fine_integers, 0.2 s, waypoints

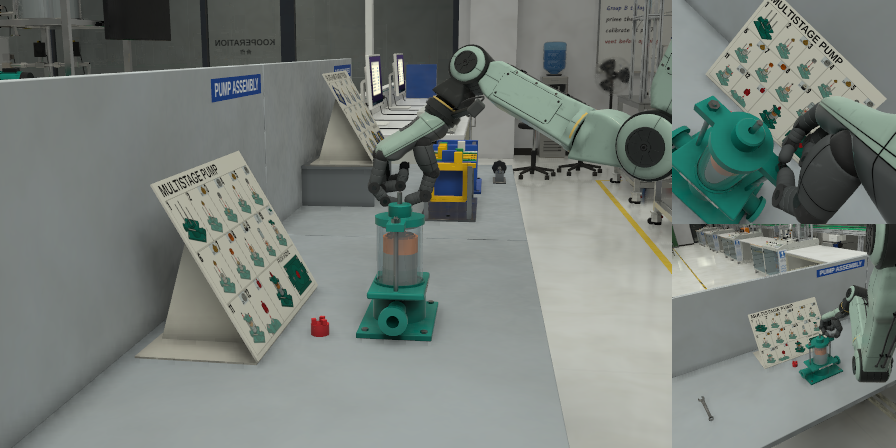R 585 -218 184, 0 0 -100, 98 18 0, 0, tips 19 43 129, 27 68 132, 8 53 85, -13 50 75. Base. Camera 437 1217 448, 18 -96 -20, -98 -18 -1
58465,-21801,18433,-20078,-24128,-17,0,1912,4256,12882,2688,6779,13200,773,5338,8474,-1347,4989,7454,0,0,0

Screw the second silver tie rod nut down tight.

58476,-21775,18322,-20084,-24127,-10,0,2512,4756,12682,2571,6188,12890,772,5337,8396,-1345,4988,7464,-17,0,0
